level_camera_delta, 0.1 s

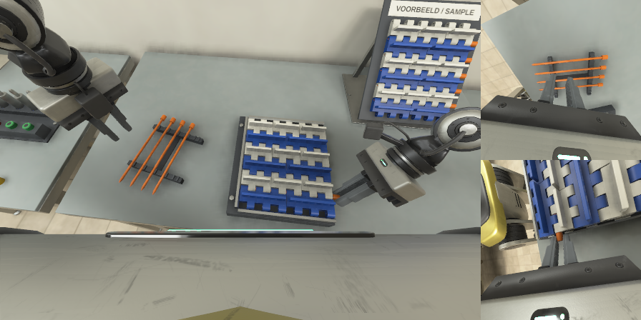R 218 389 109, -54 80 -27, 10 38 92, 11. L -251 307 227, 0 100 0, 62 0 78, 21. Base. Head 0 63. Camera 429, 0 89 46, 100 0 0

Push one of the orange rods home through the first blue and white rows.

R500500500500500500515 L500500500 B500500500 E500499
